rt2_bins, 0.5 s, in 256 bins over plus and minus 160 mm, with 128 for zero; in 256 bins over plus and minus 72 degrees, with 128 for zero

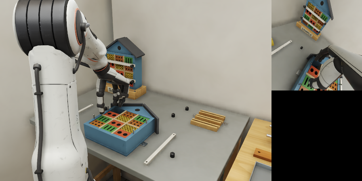R 465 390 927, -10 -1 -99, 97 23 -10, 84, tips 21 16 177, 33 117 178, 9 125 179, -14 57 94, -30 55 84. Base. Camera -73 -354 1384, 63 67 -39, 73 -69 -2

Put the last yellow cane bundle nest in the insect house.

0 111 225 136 129 124 176 105 128 128 128 128 128 128 128 123 127 128 128 128 128 128 128 128 128 128
